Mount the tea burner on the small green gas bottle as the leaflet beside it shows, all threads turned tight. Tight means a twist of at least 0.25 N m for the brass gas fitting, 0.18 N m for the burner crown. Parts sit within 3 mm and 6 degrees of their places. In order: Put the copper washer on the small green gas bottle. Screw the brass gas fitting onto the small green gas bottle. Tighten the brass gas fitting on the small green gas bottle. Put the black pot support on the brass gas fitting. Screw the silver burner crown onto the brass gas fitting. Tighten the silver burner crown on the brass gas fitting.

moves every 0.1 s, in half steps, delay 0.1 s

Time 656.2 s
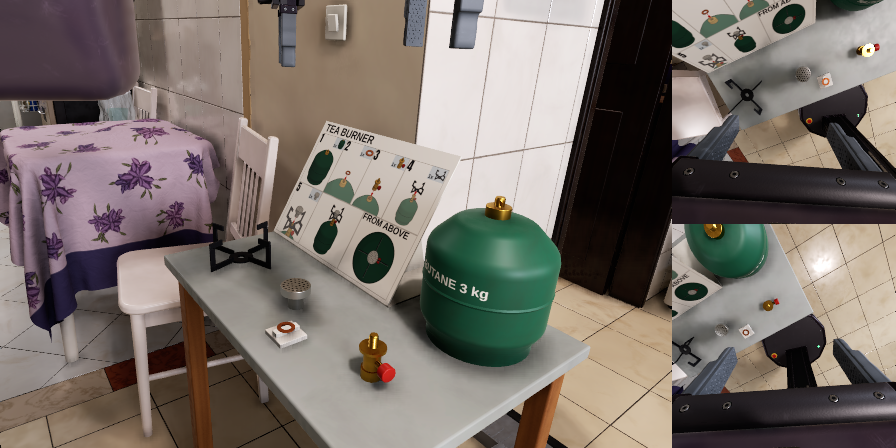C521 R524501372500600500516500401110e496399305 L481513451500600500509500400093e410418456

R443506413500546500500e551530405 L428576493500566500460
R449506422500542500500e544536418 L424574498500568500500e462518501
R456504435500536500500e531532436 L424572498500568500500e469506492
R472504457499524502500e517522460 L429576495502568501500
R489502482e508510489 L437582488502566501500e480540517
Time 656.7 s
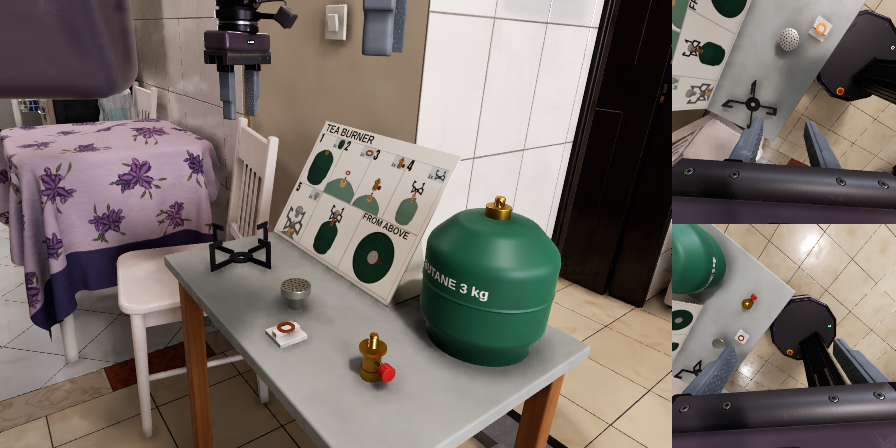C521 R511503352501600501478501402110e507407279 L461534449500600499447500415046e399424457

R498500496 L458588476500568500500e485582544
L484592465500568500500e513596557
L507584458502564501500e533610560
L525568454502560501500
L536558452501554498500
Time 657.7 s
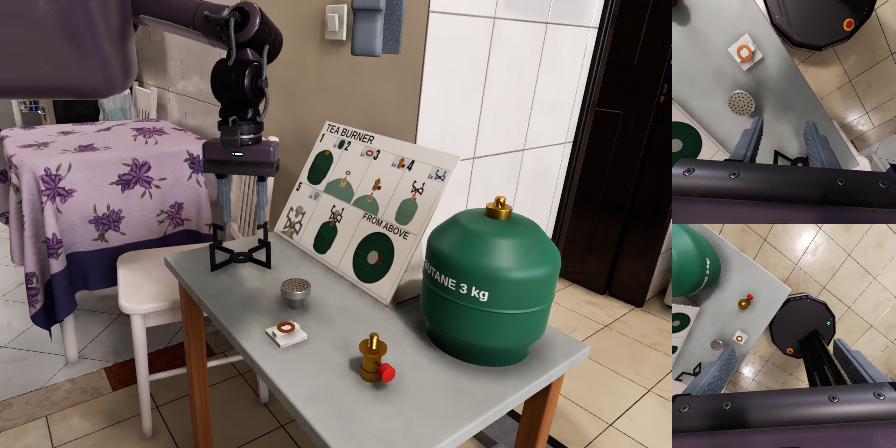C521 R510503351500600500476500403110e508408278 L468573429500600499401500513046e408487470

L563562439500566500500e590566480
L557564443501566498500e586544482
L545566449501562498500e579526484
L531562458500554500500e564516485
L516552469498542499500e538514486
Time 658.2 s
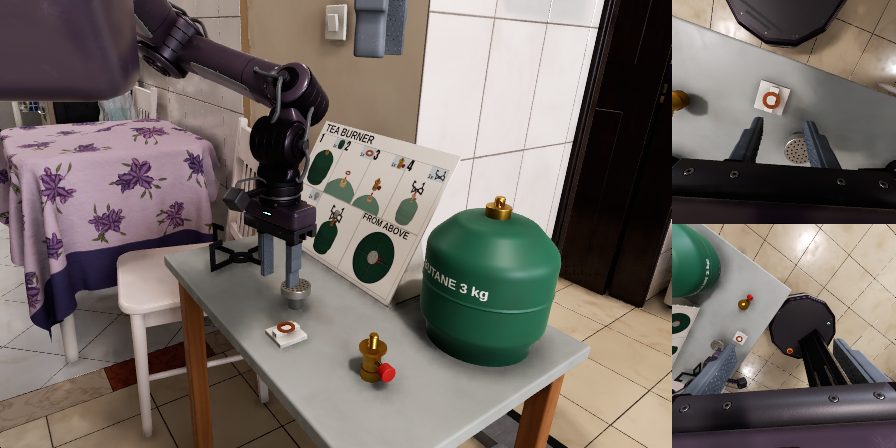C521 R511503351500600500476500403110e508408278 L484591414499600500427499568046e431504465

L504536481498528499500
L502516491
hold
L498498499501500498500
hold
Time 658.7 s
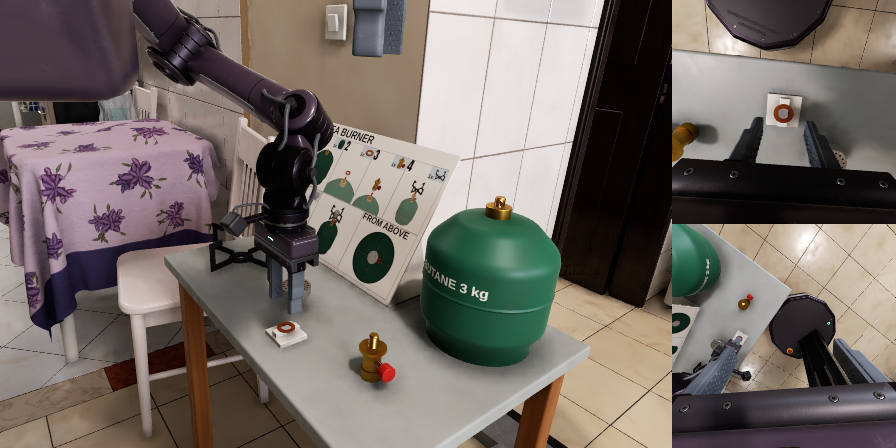C521 R510503351500600500476500403110e508408278 L485598411500600500440500580046e436507462

hold
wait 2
R495498496 L497498498
hold
R498498496
hold
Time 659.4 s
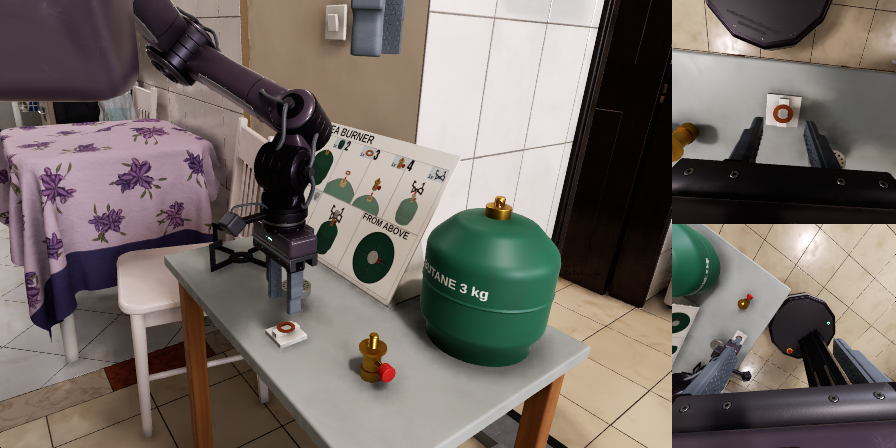C521 R510503351500600500476500403110e508408277 L485598411500600500440500580046e436507463

hold
L503514500
L504530501
L503538500
L500540500
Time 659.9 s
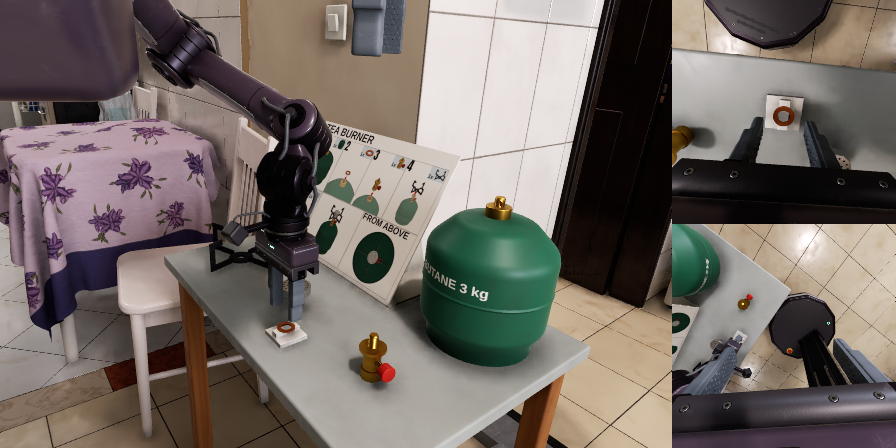C521 R510503351500600500476500403110e508408277 L486602411500600500440500580046e436508462

L498532499
L498522499
L498510499
hold
hold
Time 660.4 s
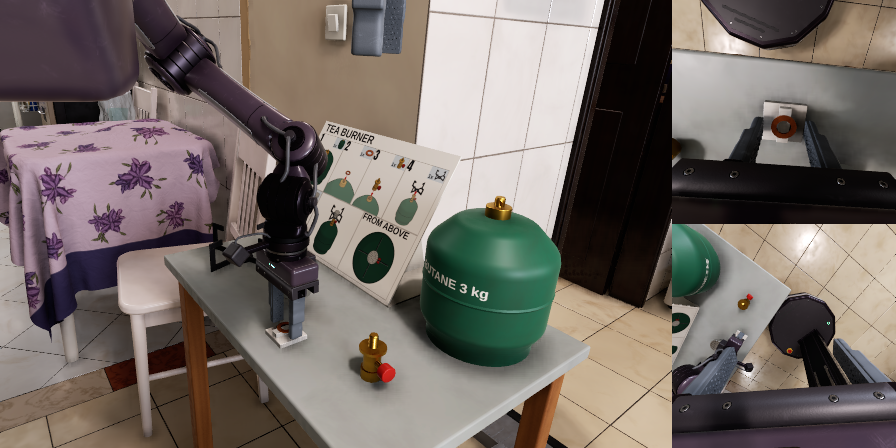C521 R510503351500600500476500403110e508408277 L486609411500600500440500580046e436510460

L498498499500500500479
hold
hold
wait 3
L501500498500500500495
hold
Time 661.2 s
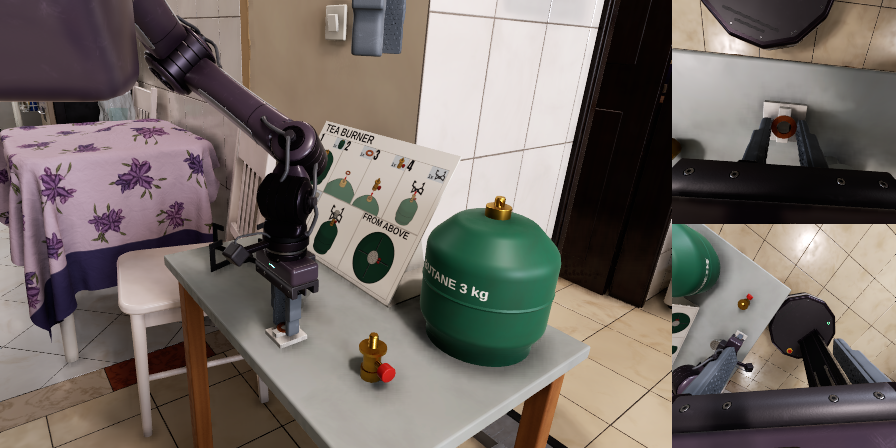C521 R510503351500600500476500403110e508408277 L486609411500600500440500580028e436510460

hold
L498500499
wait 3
L500472497500494500500
L504440498500486500500
L519420502500478500500
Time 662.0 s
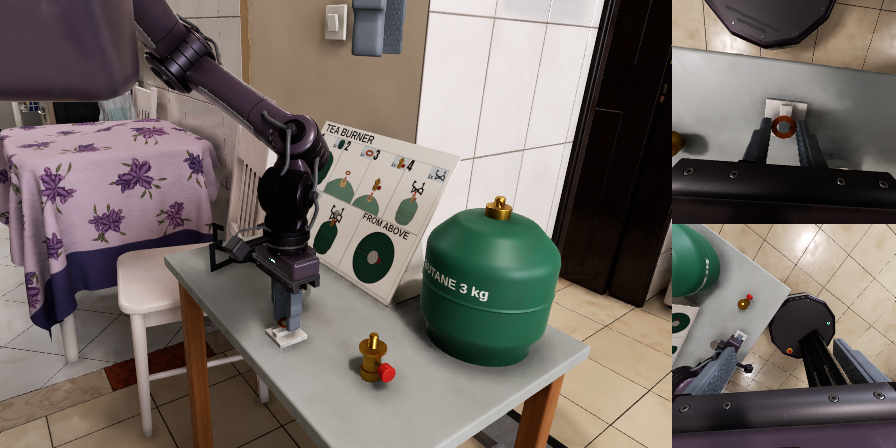C521 R510503351500600500476500403110e508408277 L486605411500600500437500578028e436510460

L536414502500472500500e542468511
L553414502502468501500e569454511
L563418502500468503500e577446507
L563418502499468502500e572438507
L559414504500466500500e566430505
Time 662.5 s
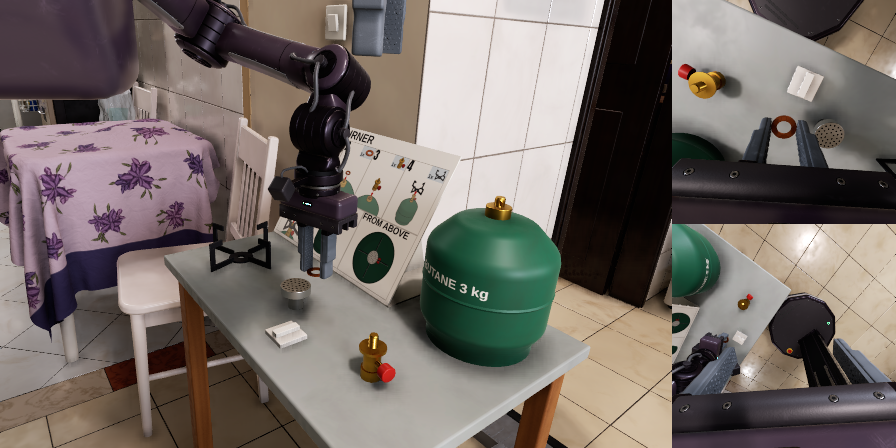C521 R511503351500600500476500403110e508408277 L499582412500600499418500558028e448500463

L556412505500466500500e563424499
L558412503500468500500e558420496
L562418504500468500500e556418489
L566422505500466500500e554424481
L575432503500466500500e552428474
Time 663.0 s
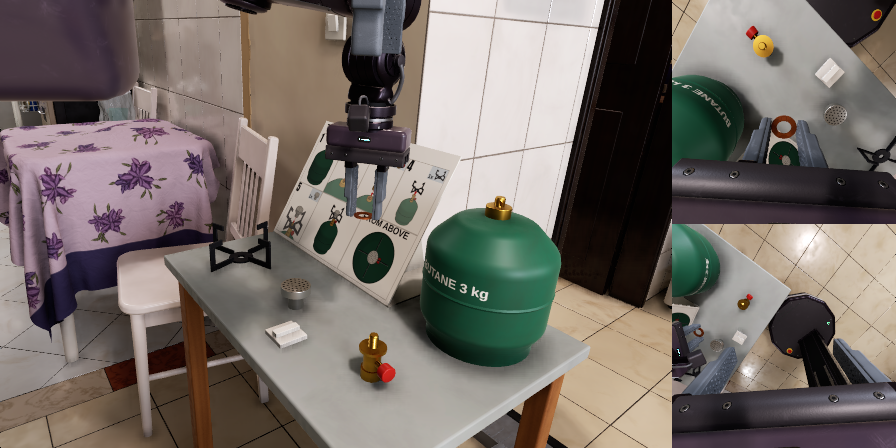C521 R510503351500600500476500403110e508408277 L516559413500600499404500529028e464478463

Re504500505 L584442505500468500500e555426463
R497500498 L592456504500468500500e559430451
L596468505501468498500e559438441
L599480504501468498500e560450430
L599492504501468498500e561466418
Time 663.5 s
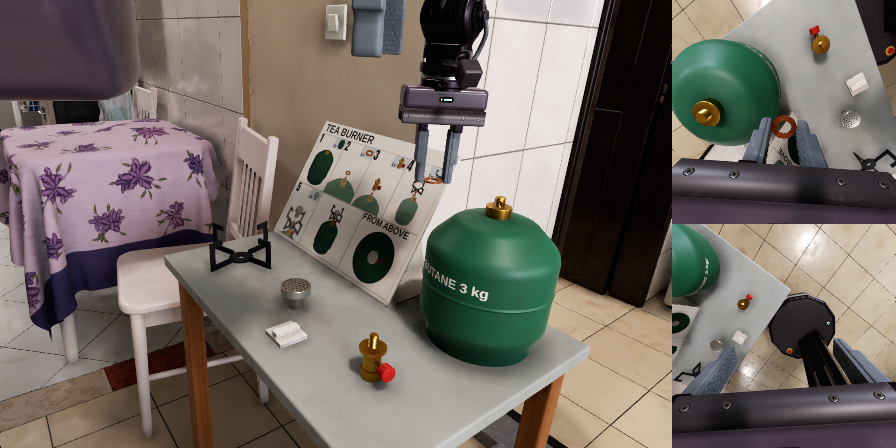C521 R510503351500600500476500403110e508408277 L541546415499600500400499497028e479459452

L594502505501470498500e559498417
L582510507501472498500e553520419
L559518504501480498500e540530433
L536518502500486497500e527530448
L514510501
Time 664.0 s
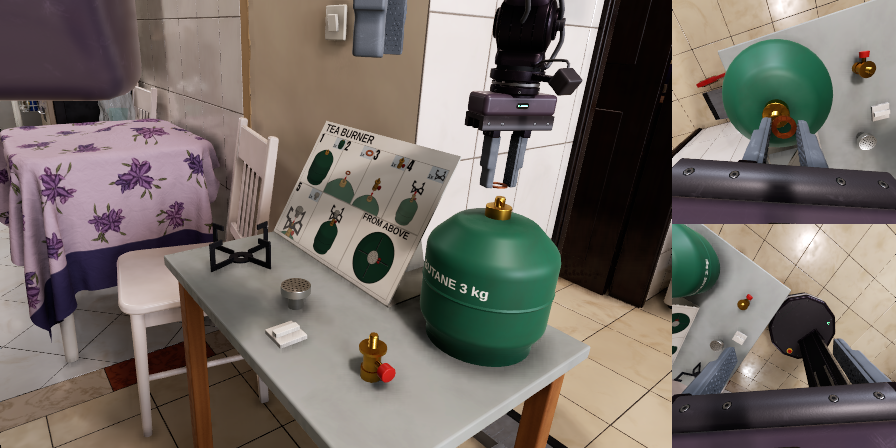C521 R511503351500600500476500403110e508408277 L564548416500600500404500473028e493458431

hold
L494498501500500500500
hold
hold
hold
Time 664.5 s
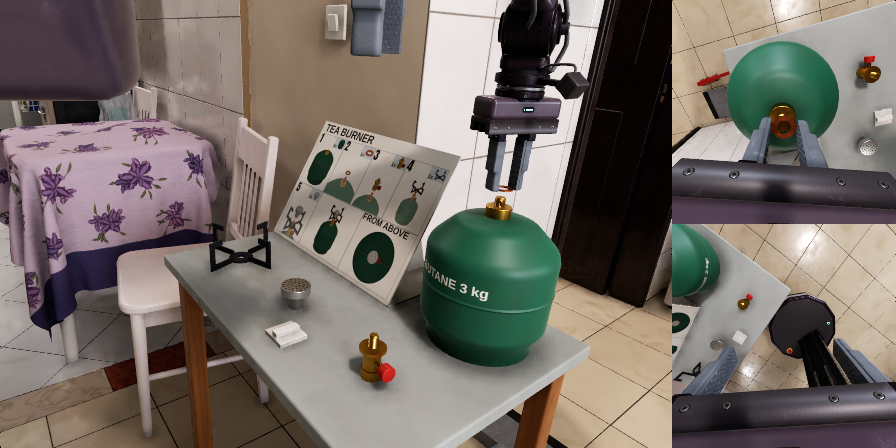C521 R510503351500600500476500403110e508408277 L565549416500600500404500471028e494459429

hold
L494500501
L493500502
hold
hold
hold
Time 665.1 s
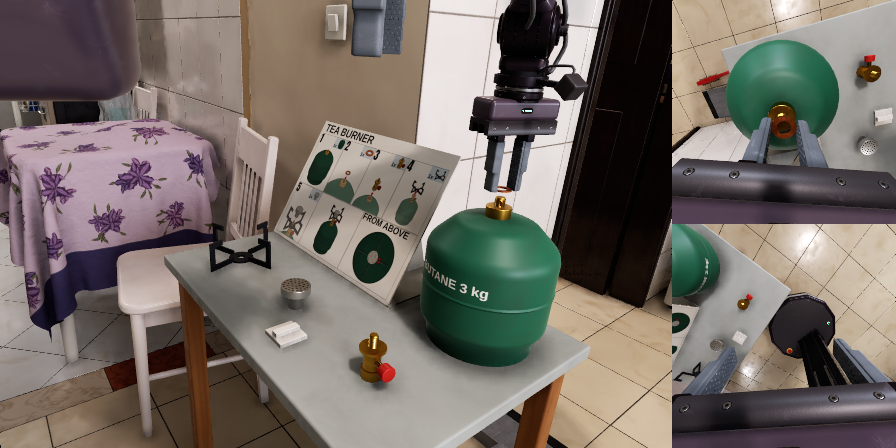C521 R510503351500600500476500403110e508408277 L565549416500600500404500471028e494459429

L497500500
L499504502
L499506504
L498508503
L497508500
L497508500
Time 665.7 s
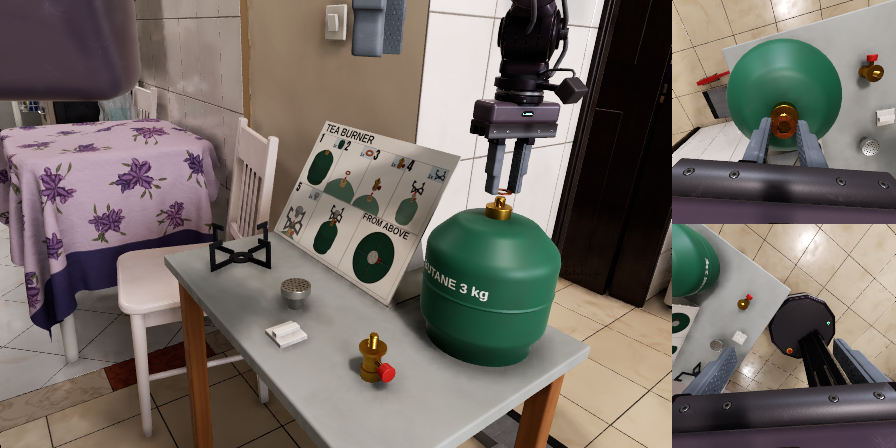C521 R510503351500600500476500403110e508408277 L565551417500600500404500471028e494460428

L494508501
L496508499
L497508500
L497508500
L496508499
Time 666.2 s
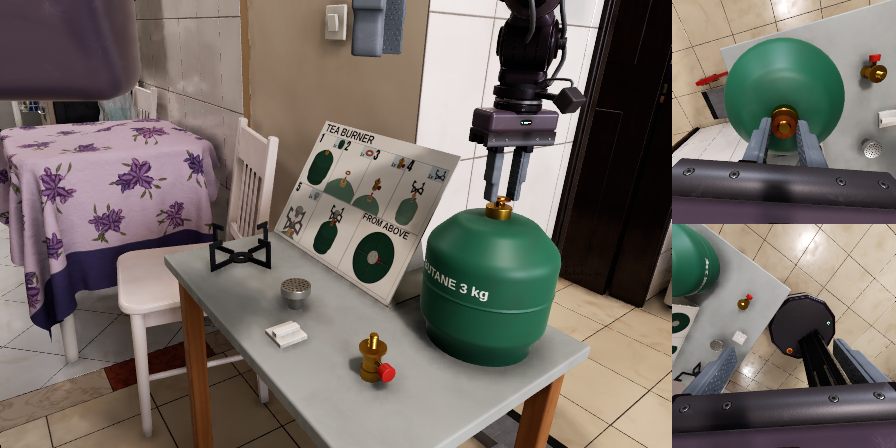C521 R510503351500600500476500403110e508408277 L565554417500600500404500471028e494462428

L496510499
L496508499
hold
hold
L496498499500500500530
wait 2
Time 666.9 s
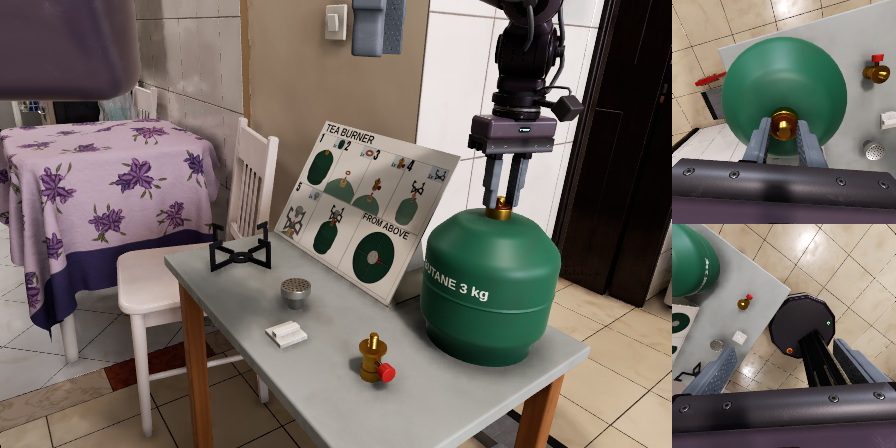C521 R510503351500600500476500403110e508408277 L565556417500600500404500471028e495463428

hold
hold
hold
hold
hold
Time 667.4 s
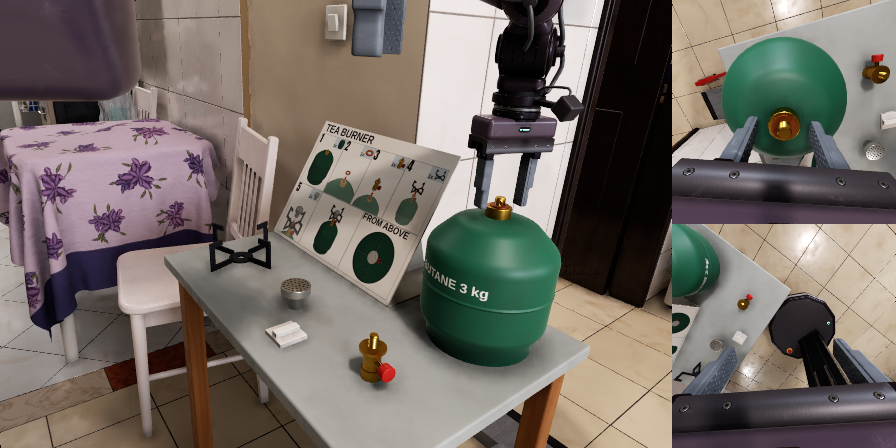C521 R510503351500600500476500403110e508408277 L565556417500600500404500471058e495463428

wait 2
L496472499500496500500
L489446494500492500500
L467436480500480500500e482448527
L441446466500468500500e473442540
L422474454500462500500e471468546
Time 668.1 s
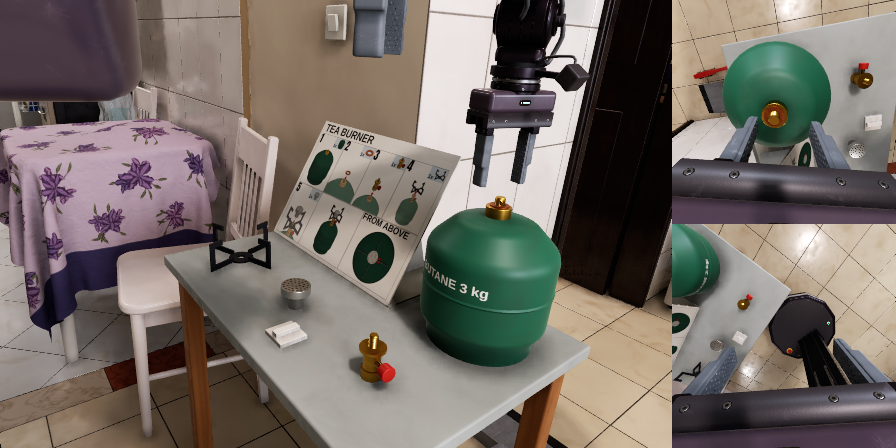C521 R511503351500600500476500403110e508408277 L561545414500600500408500460058e492456432

L415508449500460500500e475492541
L420536453500460500500e484508528
L426554455499460502500e490526523
L431564459499460502500e496538515
L435572464500460500500
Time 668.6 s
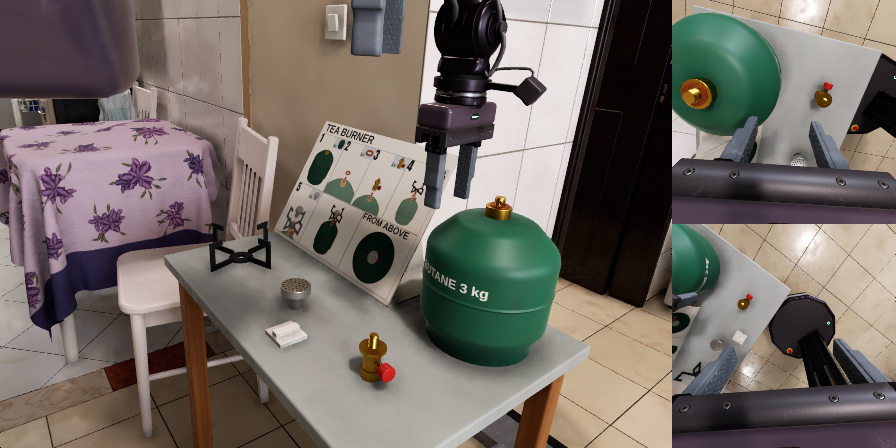C521 R510503351500600500476500403110e508408277 L540552401500600500430500429058e486454443

L438576466500460500500
L444578468500460500500
L449582472499460502500
L453584473499462502500
L460582477500464500500
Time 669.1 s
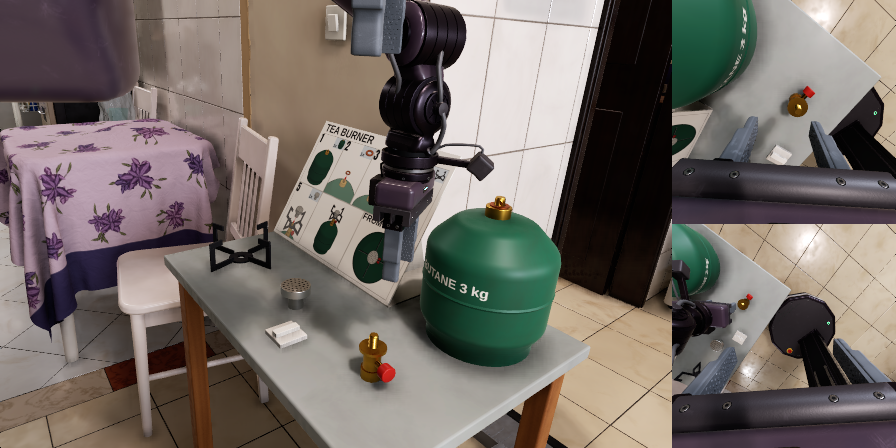C521 R510503351500600500476500403110e508408277 L524574393500600500462500408058e485469445

L466576482501468498500
L478560486498474499500
L488542493498482499500
L496522499500490500500
hold
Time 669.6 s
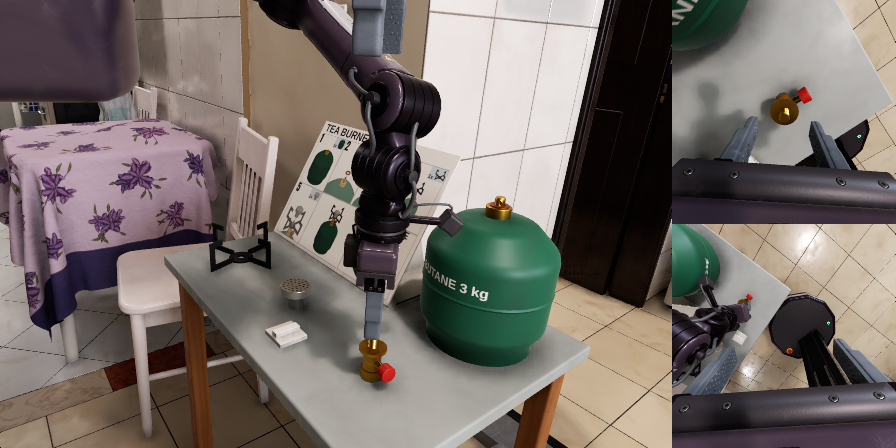C521 R510503351500600500476500403110e508408277 L518592389500600500486500401058e484483443

hold
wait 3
L500498500
hold
hold
hold
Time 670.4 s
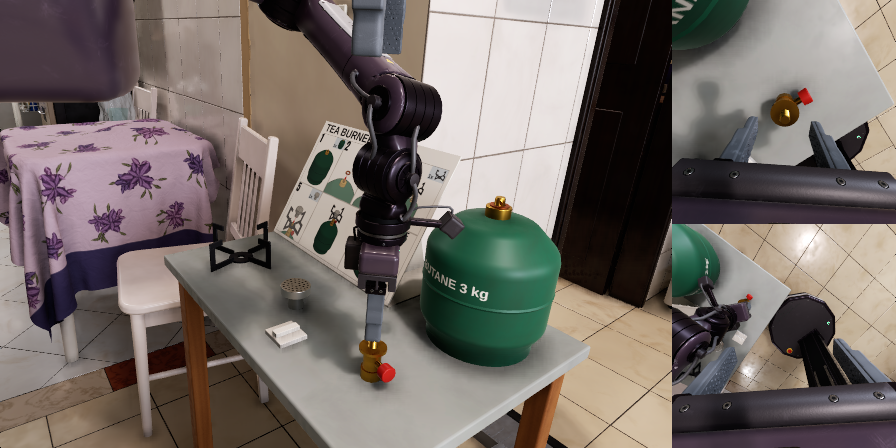C521 R510503351500600500476500403110e508408277 L518592389500600500486500401058e485484442

L498522499
L498544499
L498546499
L498534499
L498518499
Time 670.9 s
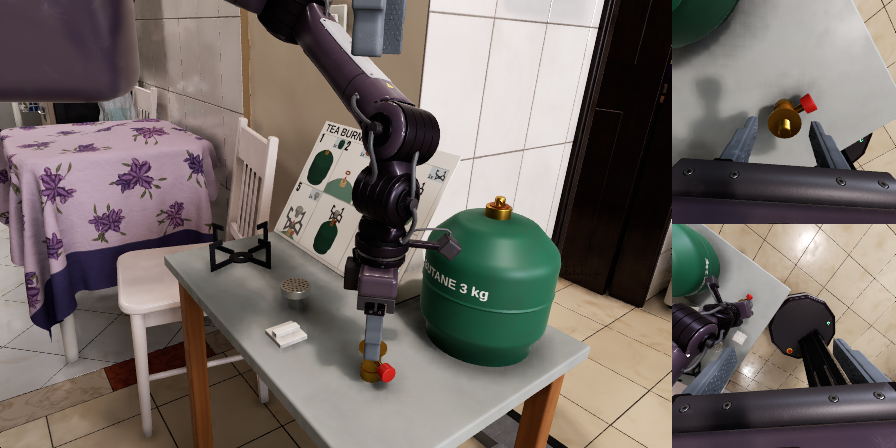C521 R510503351500600500476500403110e508408277 L519600389499600500486500401058e485488440

hold
hold
L498498499501500498475
hold
hold
hold
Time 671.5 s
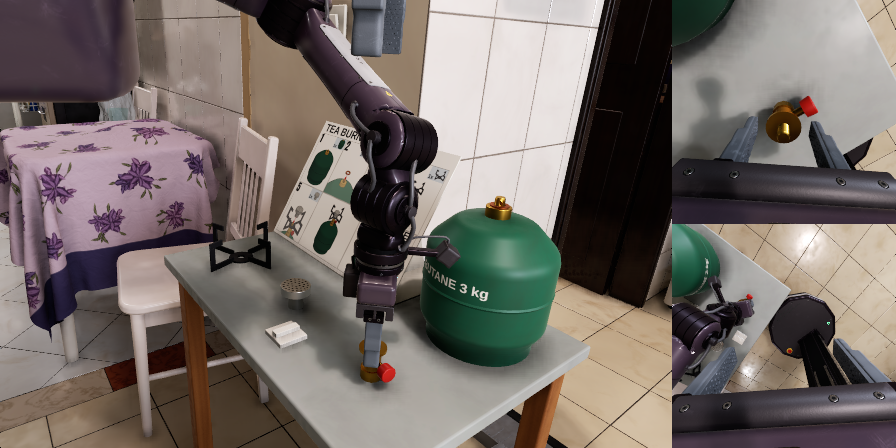C521 R510503351500600500476500403110e508408277 L519602389500600500486500401058e485490439

hold
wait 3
L497498500500500500492
hold
hold
L500472500500498500500
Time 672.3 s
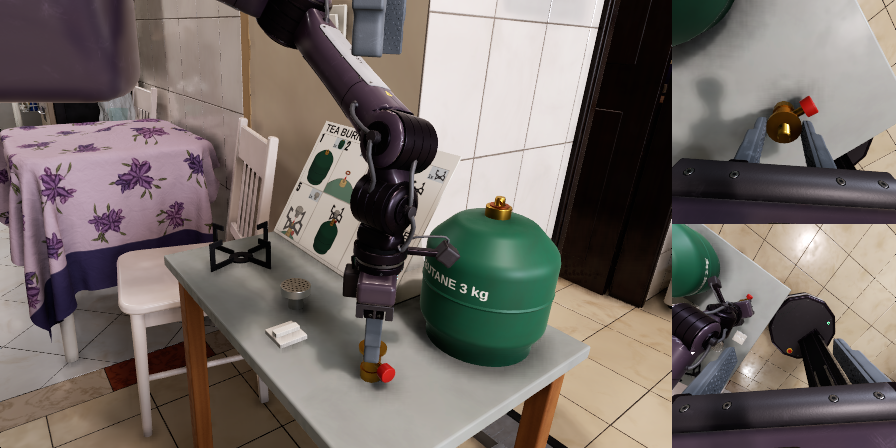C521 R510503351500600500476500403110e508408277 L518602389500600500486500401039e485490439

L500444500e502466514
L502420501500494500500e500456520
L502408504500492500500e499450522
L511402508500492500500
L519402512500492500500
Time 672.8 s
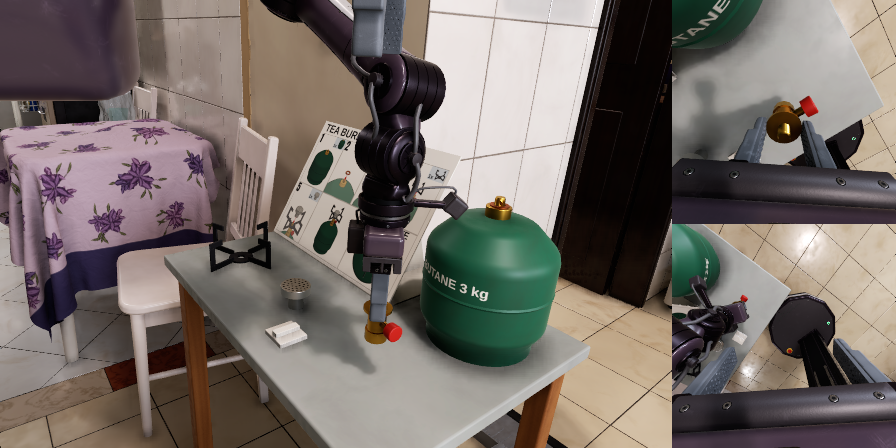C521 R510503351500600500476500403110e508408277 L519583389500600500491500400039e484481444

L527406518500490500500
L533410520500490500500e500450507
Re502500504 L538412523500492500500e504428498
L544416528500492500500e507412488
L552422531500492500500e504430488
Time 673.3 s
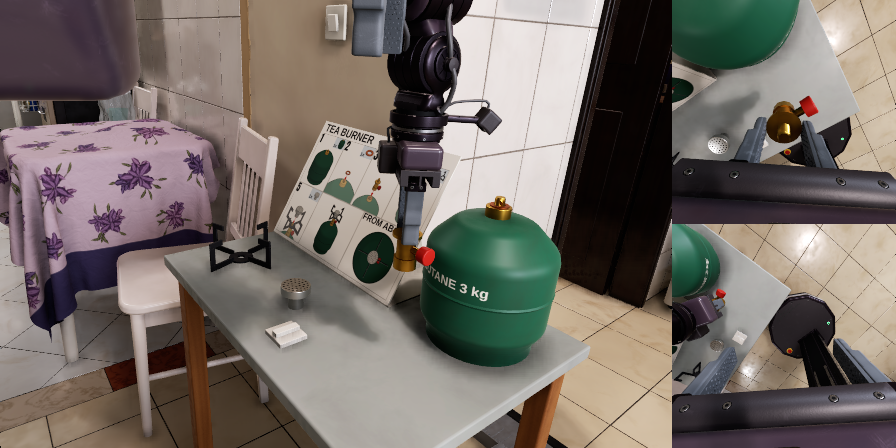C521 R510503351500600500476500403110e508408277 L529558395500600500499500400039e484465447

L558428536500492500500e504438481
L563436539500490500500e509452474
L569444541501490498500e512468471
L573456547501492498500e519482464
L574466548500492500500e526482452
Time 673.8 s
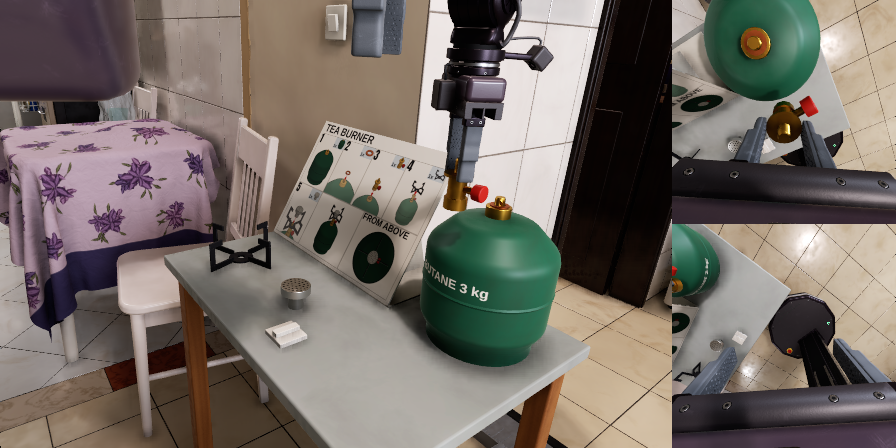C521 R510503351500600500476500403110e508408277 L547541406500600500508500400039e485449442

L571478545500492500500e529488444
L565490541501494498500
L547502530501494498500
L528510519
L510506510
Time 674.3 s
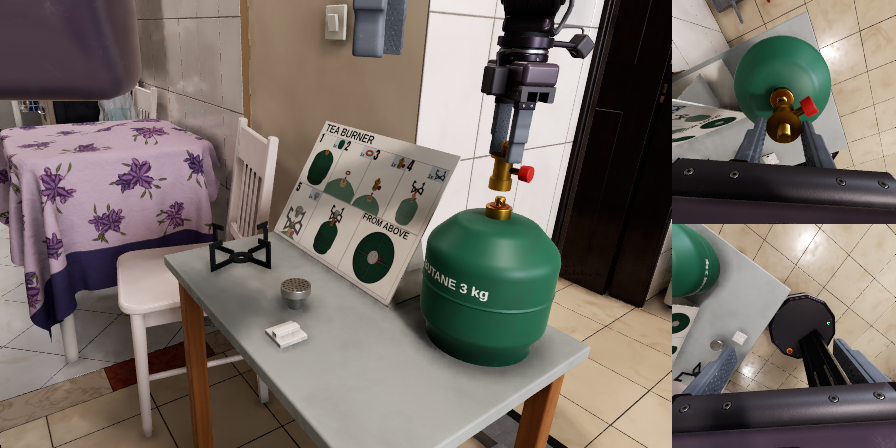C521 R511503351500600500476500403110e508408277 L564538416499600500515500401039e492449429

L500500503
hold
hold
hold
hold
L494500498
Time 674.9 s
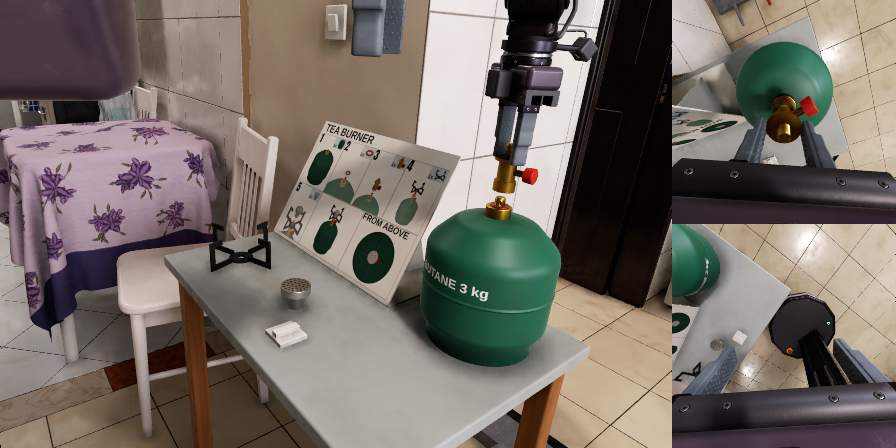C521 R510503351500600500476500403110e508408277 L566539417500600500515500401039e493450427

L493500500
hold
hold
hold
L496500499
L496504499
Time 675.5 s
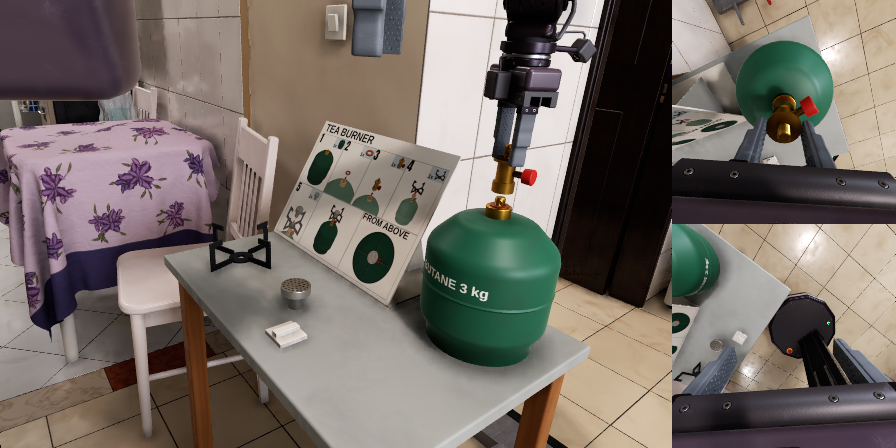C521 R510503351500600500476500403110e508408277 L565539417500600500515500401039e493450427

L496506499
L497506500
L497506500
L496506499
L496508499
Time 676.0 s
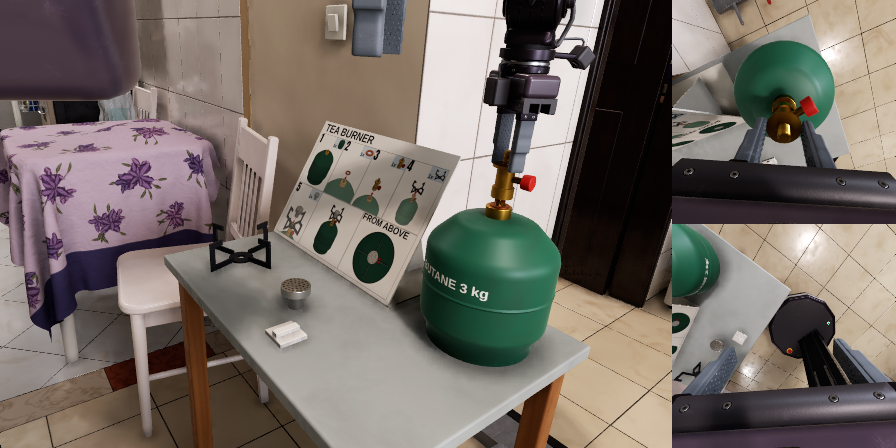C521 R510503351500600500476500403110e508408277 L565541417500600500515500401039e493451427

L496508499
L496504499
hold
hold
L497502500498518499500
L497502500498542499500
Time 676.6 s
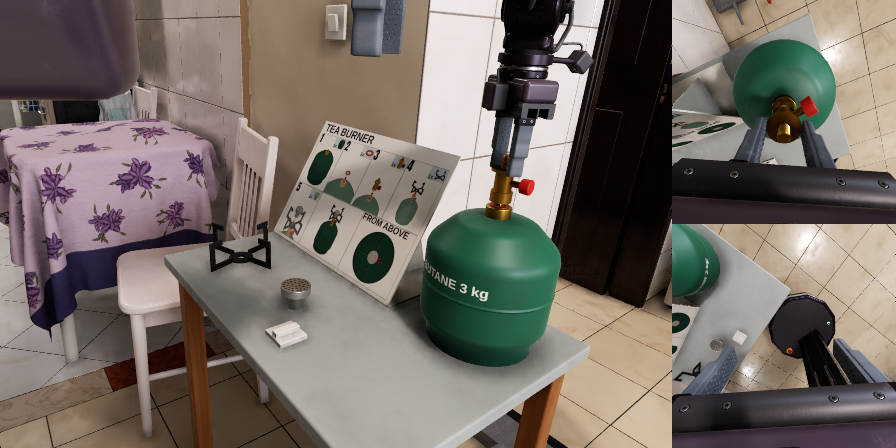C521 R510503351500600500476500403110e508408277 L565543417500600500515500401039e493452427

L497502500500572500500
L497502500500596500500
L497502500500606500500e503500492
L497502500500608500500e504508495
L497502500500608500500e504508495
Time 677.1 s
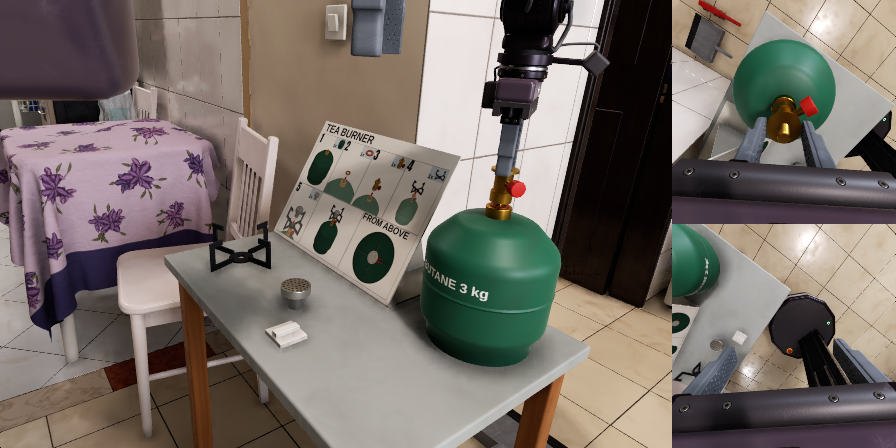C521 R510503351500600500476500403110e508408277 L565543417500600500446500416039e493450427

L498502499500608500500e504508495
L498502499500608500500
L496502499500608500500e505508494
L496502499500608500500
L496502499499608502500e502508497
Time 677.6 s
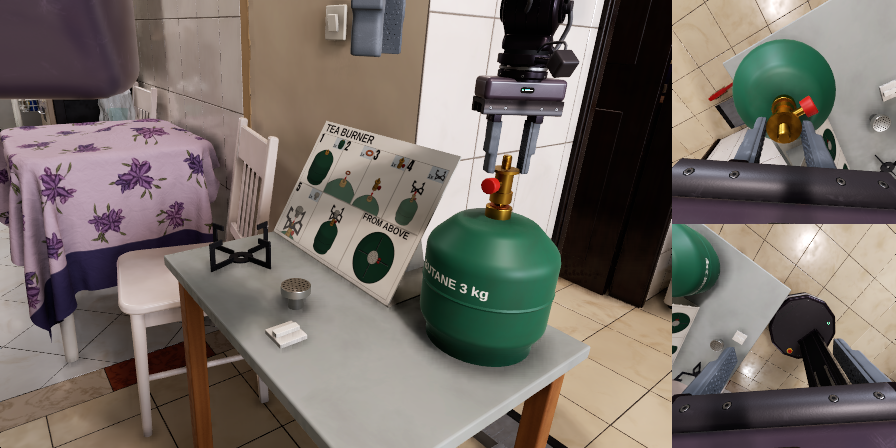C521 R510503351500600500476500403110e508408277 L565543417500600500400500503039e493450427

L496502499500608500500e506510492
L496502499500608500500e506510492
L496502499500608500500e506508492
L496502499500606500500e506508492
L496502499500608500500e506504489
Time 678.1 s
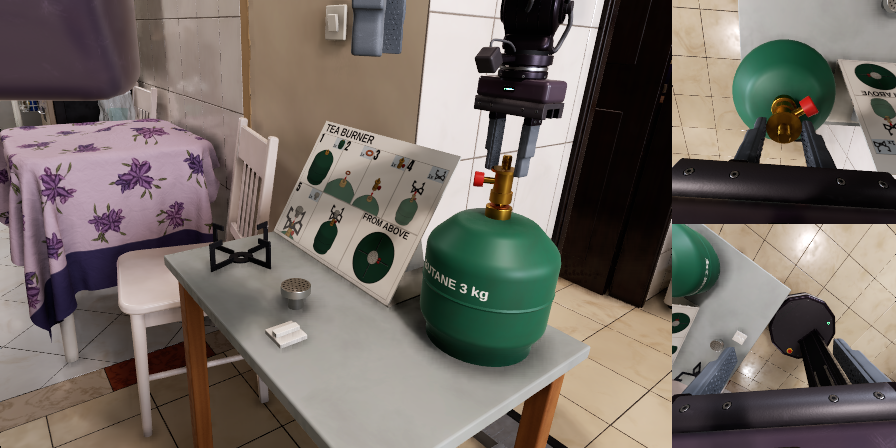C521 R510503351500600500476500403110e508408277 L565543417500600500452500588039e493450427

L496502499500608500500e504504491
L496502499500608500500e505508494
L496502499500608500500e505508494
L496502499500608500500e505508494
L496502499500608500500e505508494
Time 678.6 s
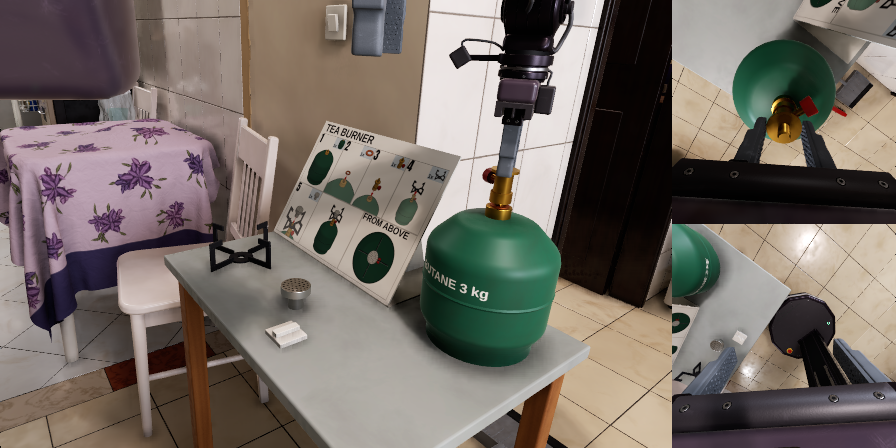C521 R510503351500600500476500403110e508408277 L565543417500600500551500586039e493450427

L497502500500608500500e503504492
L497502500500608500500e504504491
L497502500500606500500
L497502500500600500500
L497502500500562500500
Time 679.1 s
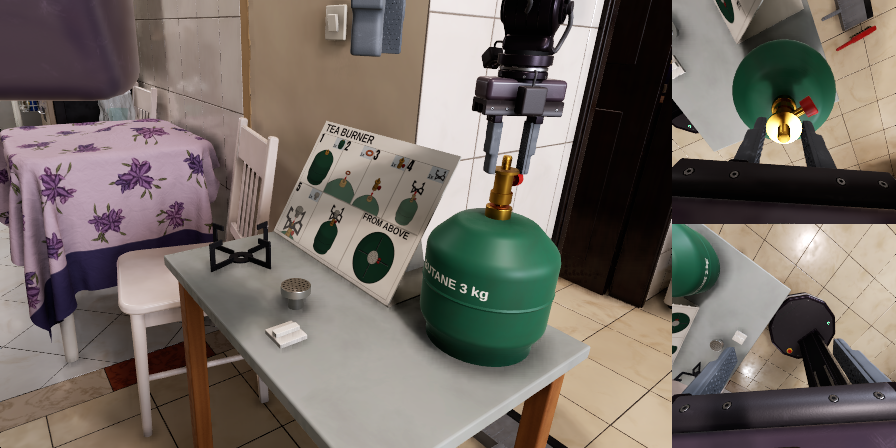C521 R510503351500600500476500403110e508408277 L565543417500600500600500501039e493449426

L497502500500522500500
hold
hold
L497498500500500500500
hold
hold
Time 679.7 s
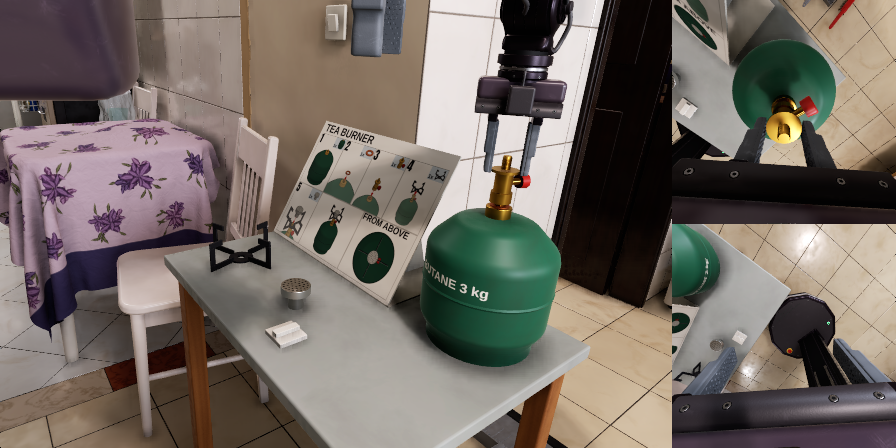C521 R510503351500600500476500403110e508408277 L565543417500600500596500473039e493447425

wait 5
L497498500500500500510
L497500500500498500508
L497502500500494500500
L497502500500488500500
L496500499500480500500
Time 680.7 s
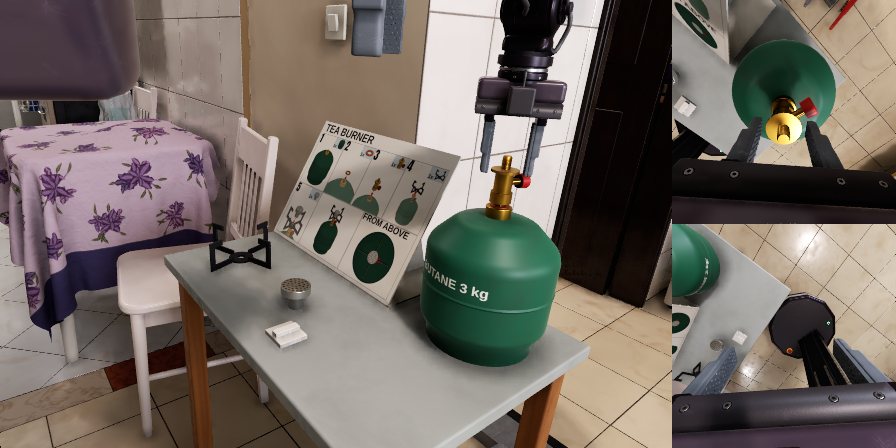C521 R510503351500600500476500403110e508408277 L565543417500600500597500476047e493447425

L496498499500466500500
L496498499500448500500
L497500500500424500500
L497500500502404501500
L496500499502394501500
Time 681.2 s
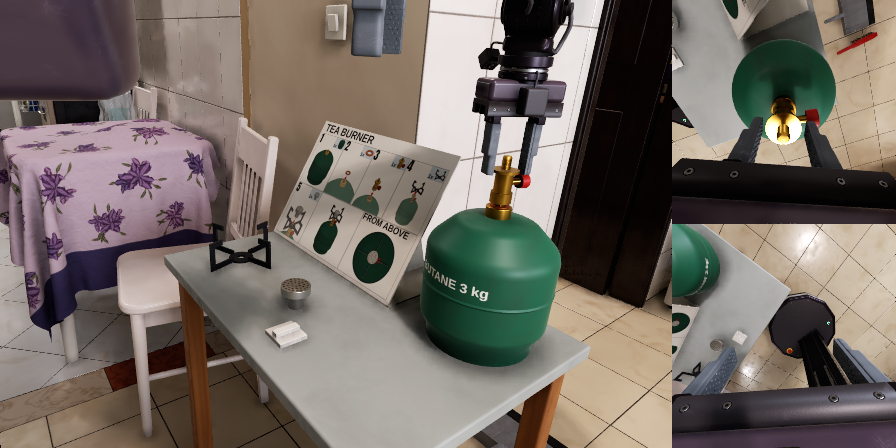C521 R510503351500600500476500403110e508408277 L565543417500600500596500527047e493450427

L496498499501392498500
L494498501501392498500
L494498501500392500500e505514494
L496498499500392500500e504506491
L497498498500392500500e504504491
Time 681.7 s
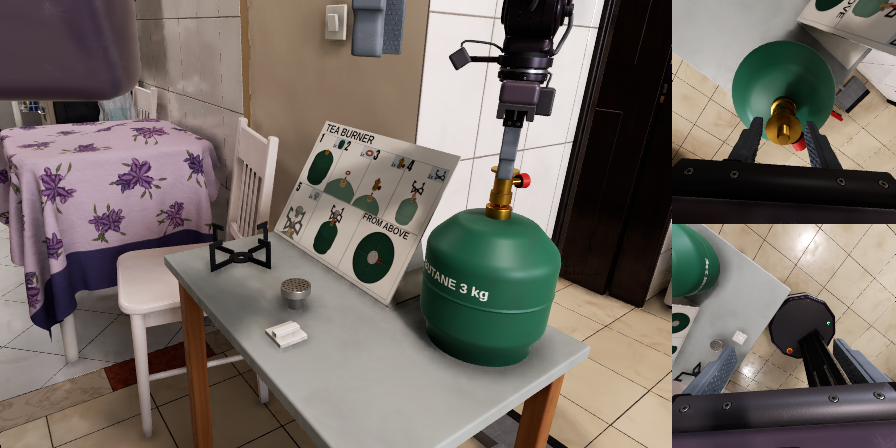C521 R510503351500600500476500403110e508408277 L565543417499600500525500597047e494455428

L496498499500390500500e502508497
L497500500500392500500e502508497
L497500500500392500500e503502492
L496498499500390500500e503500492
L496498499500390500500e503502492
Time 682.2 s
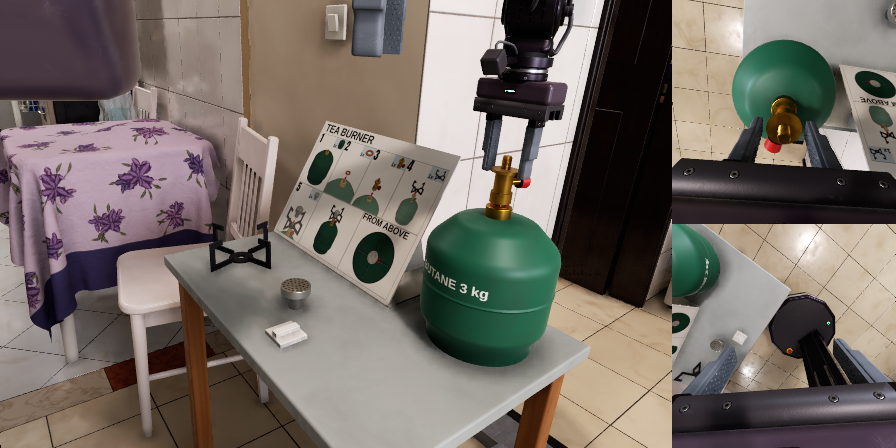C521 R510503351500600500476500403110e508408277 L565543417500600499429500570047e494455428

L497498500501392498500
L496498499503392500500e504508495
L496498499500392500500e504500491
L497498498500392500500e503502492
L496500499500392500500e504504491
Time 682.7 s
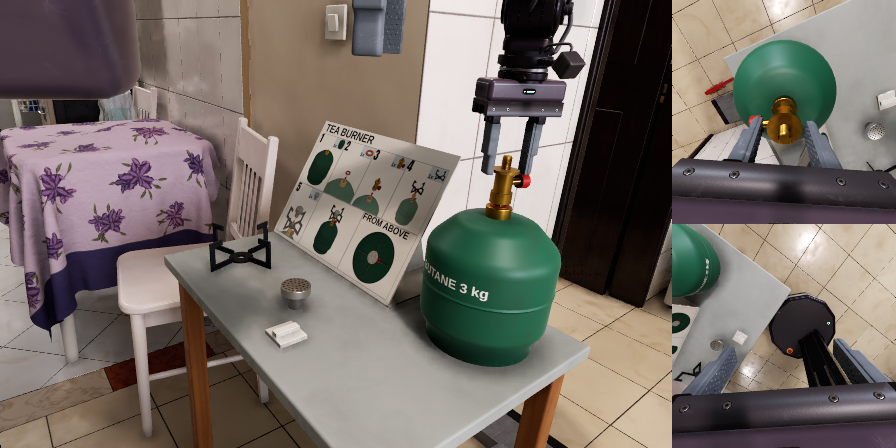C521 R510503351500600500476500403110e508408277 L565543417500600500403500474047e493455429

L496498499500390500500e504502491
L496498499500390500500e503502492
L497498500500392500500e504506491
L497498500500392500500e504506491
L496498499500392500500e503502492
